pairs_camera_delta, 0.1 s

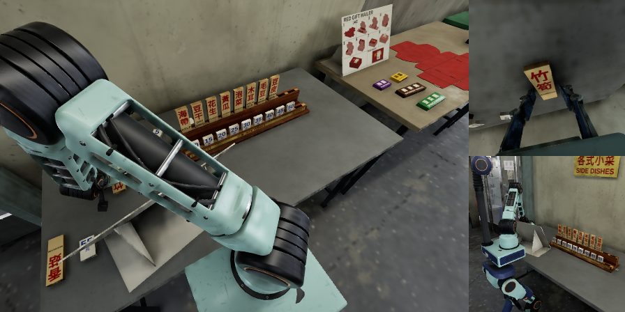R -446 69 744, -30 1 95, -88 37 -28, 59. Base. Camera 1460, 0 -60 -80

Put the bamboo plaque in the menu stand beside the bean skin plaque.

position x=+0 y=+0 z=+0 grip=-29 | base forward=+0 left=+0 turn_left=+0.0
